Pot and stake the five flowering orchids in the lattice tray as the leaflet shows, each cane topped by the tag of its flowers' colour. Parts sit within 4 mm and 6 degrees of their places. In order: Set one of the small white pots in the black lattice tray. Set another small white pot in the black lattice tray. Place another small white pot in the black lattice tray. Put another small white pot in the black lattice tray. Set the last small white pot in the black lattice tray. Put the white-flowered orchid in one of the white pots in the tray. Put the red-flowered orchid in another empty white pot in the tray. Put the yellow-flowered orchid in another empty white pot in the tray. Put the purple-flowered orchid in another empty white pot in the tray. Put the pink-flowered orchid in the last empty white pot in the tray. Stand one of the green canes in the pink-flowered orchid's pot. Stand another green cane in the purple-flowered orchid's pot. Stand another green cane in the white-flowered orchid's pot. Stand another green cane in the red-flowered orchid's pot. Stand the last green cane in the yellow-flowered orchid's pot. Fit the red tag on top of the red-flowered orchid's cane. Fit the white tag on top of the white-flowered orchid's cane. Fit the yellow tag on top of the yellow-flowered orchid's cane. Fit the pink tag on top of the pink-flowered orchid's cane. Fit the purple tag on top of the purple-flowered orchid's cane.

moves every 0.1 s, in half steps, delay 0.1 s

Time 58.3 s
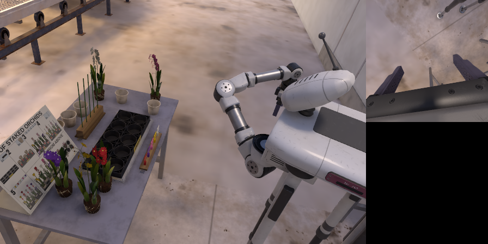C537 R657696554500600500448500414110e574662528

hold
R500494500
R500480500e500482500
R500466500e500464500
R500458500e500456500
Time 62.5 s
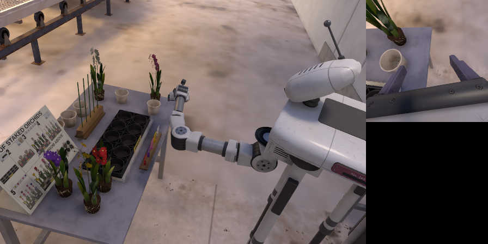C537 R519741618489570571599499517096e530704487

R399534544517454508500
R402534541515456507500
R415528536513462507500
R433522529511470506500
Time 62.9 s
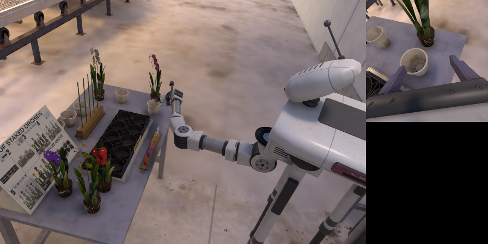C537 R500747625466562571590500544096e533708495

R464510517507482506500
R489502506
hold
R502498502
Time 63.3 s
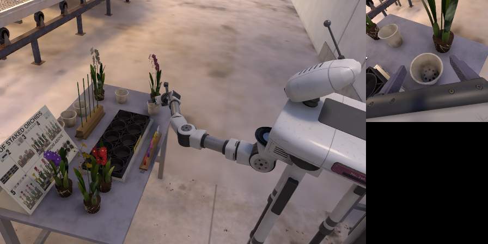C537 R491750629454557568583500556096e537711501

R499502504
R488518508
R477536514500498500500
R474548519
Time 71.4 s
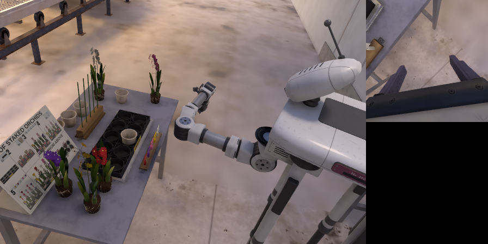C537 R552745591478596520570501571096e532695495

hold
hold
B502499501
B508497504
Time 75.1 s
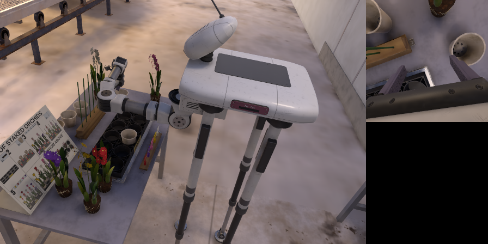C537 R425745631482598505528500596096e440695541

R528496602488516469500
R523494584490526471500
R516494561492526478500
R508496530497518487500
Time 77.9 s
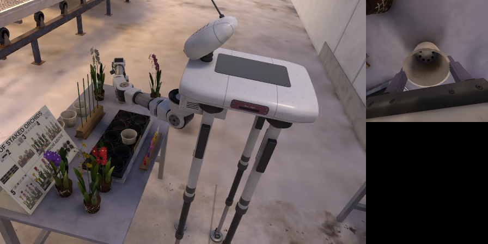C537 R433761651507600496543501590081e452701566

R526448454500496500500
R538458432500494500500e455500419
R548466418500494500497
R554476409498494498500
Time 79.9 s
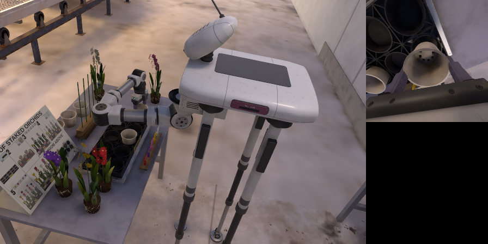C537 R471751594507600496544501590079e436702511

R500546500
R500534500
R500522500
R500512500
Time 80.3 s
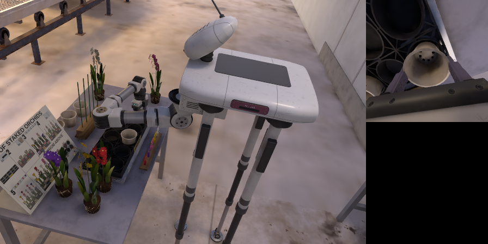C537 R471761594506600496544501590079e437706511

hold
hold
R500502500500500500517
hold
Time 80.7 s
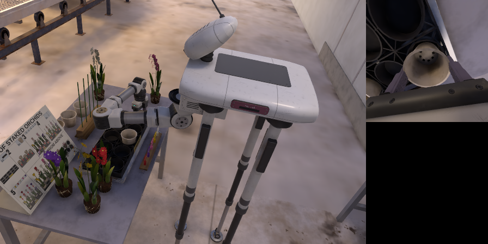C537 R471763594506600496544501590079e437706511

hold
hold
hold
hold
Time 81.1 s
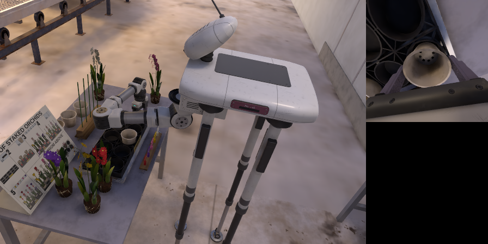C537 R471763594506600496544501590096e437706511

R500494500
R500472500
R498446500
R496432499502500500500
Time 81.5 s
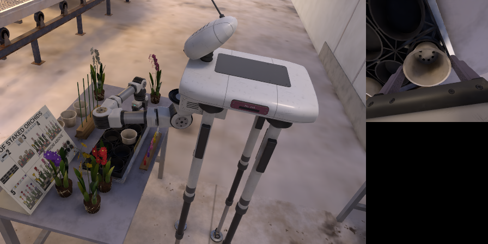C537 R471761594506600496543501590096e437705511

R493428496504502503500e498472498
R487426493505506507500
R480422488506510511500
R471410484507512516500e502410470
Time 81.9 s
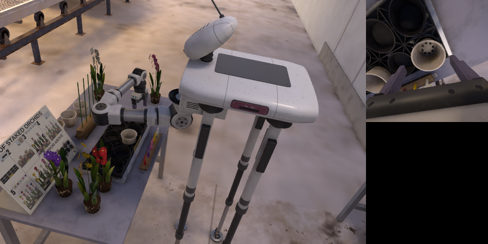C537 R469743593502600499546500589096e436696509

R463402480510514518500e507404455
R462396478512516521500
R460398477512516521500
R454398476512516519500e522438443
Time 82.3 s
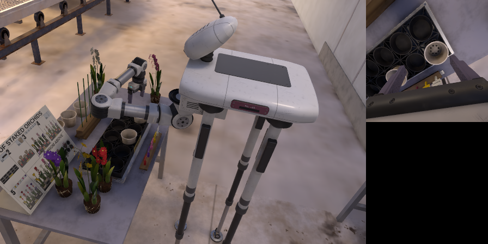C537 R462722588489599507555500583096e438679499

R450402477513514517500e527436436
R439408479513512515500e526456442
R428416481512510513500e520480453
R414426482508506510500e514494464
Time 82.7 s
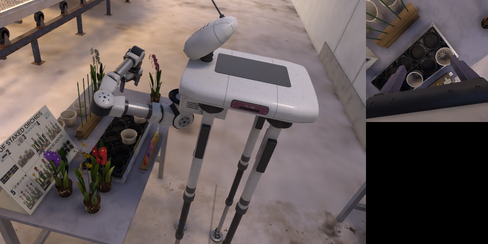C537 R450702583478596518563500578096e443670487

R408436483505502507500
R401446486503500505500
R397454487501498504500
R394464488500496502500
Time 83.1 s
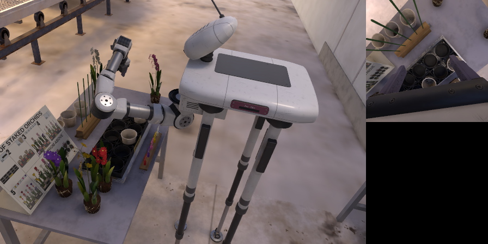C537 R431689580475594521565500576096e445668484

R392472488500494500500
R390478490498492498500
R388486489496492497500
R388494489495494497500e488498540
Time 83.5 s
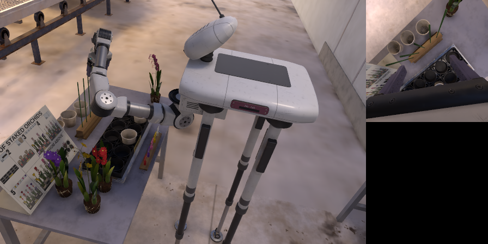C537 R408683577475595519561500579096e444666488

R390504488495496495500
R393520484493500493500
R398534479491504492500
R407550477491510492500
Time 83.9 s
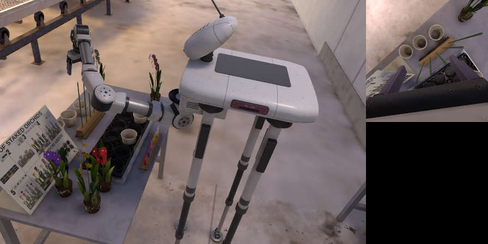C537 R385685573481597515561500580096e441667498

R416566472491514492500
R429580469490520490500
R441590467488524489500
R454598466486526489500
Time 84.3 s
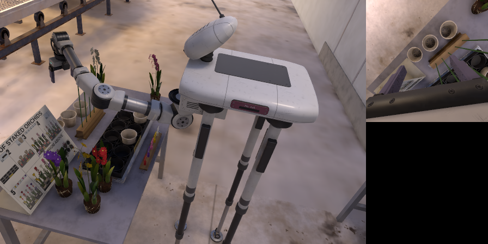C537 R369699567490599510570499572096e439673506

R465604464486528491500
R475606464488530491500
R483606466487532493500
R487606465485532493500
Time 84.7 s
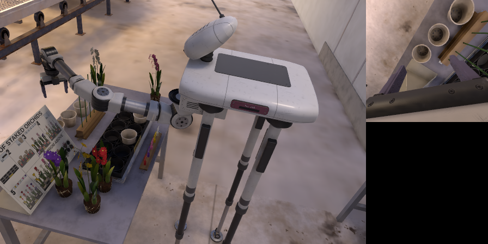C537 R362721560499600502583499555096e437682510

R491604465485532493500
R492590470489528496500
R495572476491522496500
R497540485494512499500
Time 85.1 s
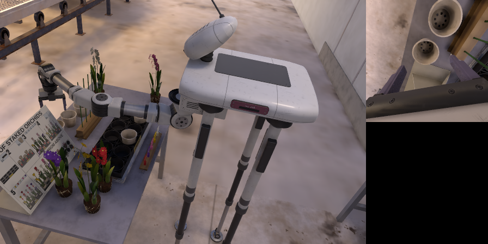C537 R360741553503600493593500536096e436690512

hold
hold
hold
R500528498
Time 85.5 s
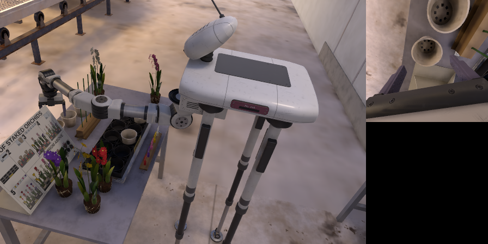C537 R360744552503600491594500533096e436691511

R501558496
R503578495
R503576496
R502564498
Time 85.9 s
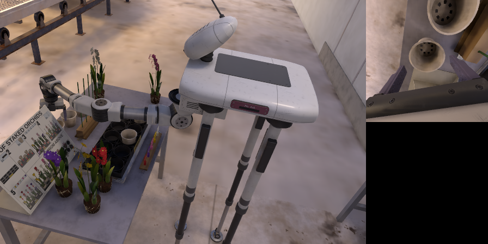C537 R360754551503600491594500533096e436696510

R500546498500500500497
R500526498
R500510498
hold
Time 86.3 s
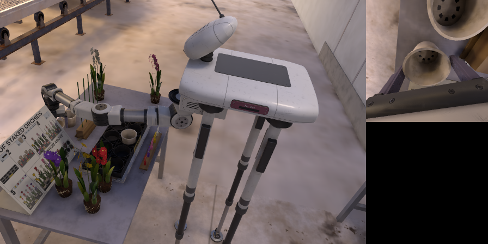C537 R361765550503600491594500533095e436701510

R500502500502500500497
hold
R500500500500500500497
hold
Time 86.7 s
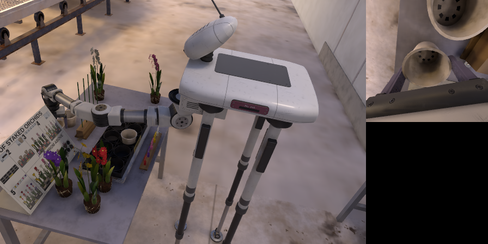C537 R361765550503600491594500533087e436701510

R500500500500500500497
hold
R500500500500500500497
hold
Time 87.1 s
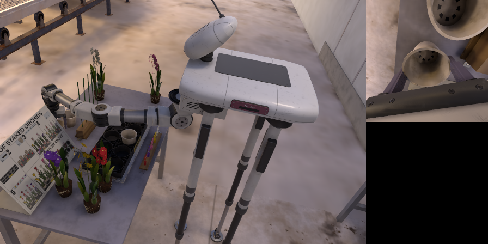C537 R361765550503600491594500533082e436701510

R500496500500500500497
R500472500
R500444500
R504424499500498500500
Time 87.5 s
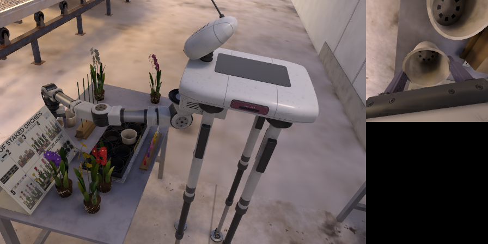C537 R361763550503600491594500533081e436700509

R506418499
R509412498500498500497e498464491
R509406496500496500500
R513400495
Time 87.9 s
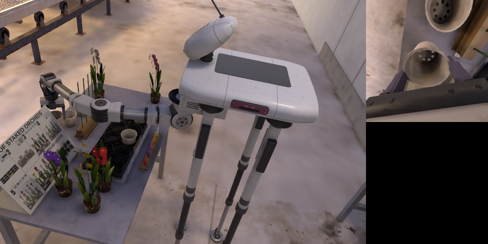C537 R362744550503600491594500535080e436690506

R513392495498496498500
R515390495498496498500
R517390497500496500500
R520392492500494500500e511434496
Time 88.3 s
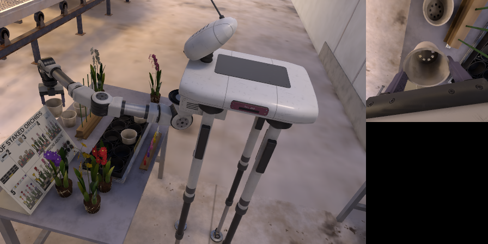C537 R365721549504600491593500537079e438678506

R525394489500492500500e514432493
R536398483500488500500e517440477
R550412474500484498500e523440458
R569436461500478498500e532450423
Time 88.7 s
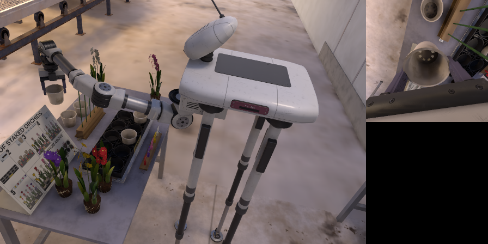C537 R372699546504600492590500544079e442665501

R583464452500474500500
R591500447500472500500
R591526447500470498500
R588546449501472496500
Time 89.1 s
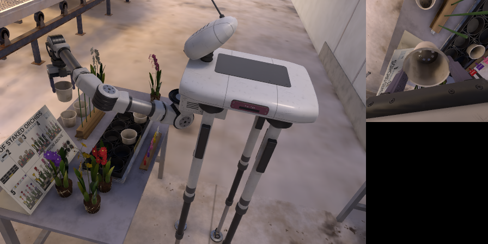C537 R386693538504600492582501557079e448661484

R586554448500474498500
R584560450500476498500
R582562450502476498500
R580564451502478498500e565502424
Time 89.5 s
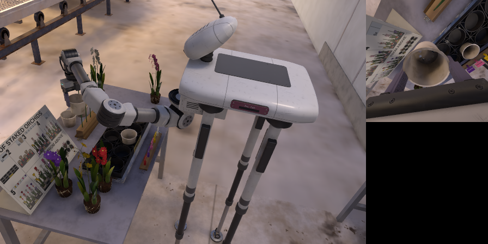C537 R406704526506600493568501573079e460666460

R578566451500480498500e569494431
R578568451500482498500e564510438
R575568452500484498500
R573568452500486498500
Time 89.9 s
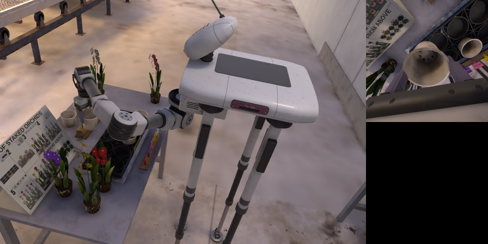C537 R422718516506600494557501582079e474667446

R571568451500488500500
R571570451500488500500
R571572451500490498500
R569572453502490498500
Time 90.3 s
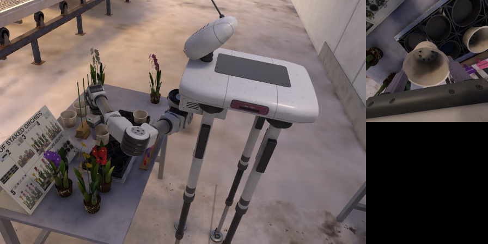C537 R435731507507600494550501587079e485672437

R565570454500492500500
R557560461500494500500
R543546468500494500500
R524526482
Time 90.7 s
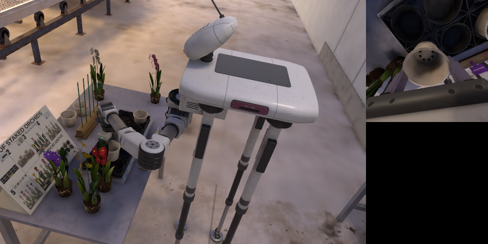C537 R450747496507600495544501590079e504680429

R509510494
hold
hold
R500524498
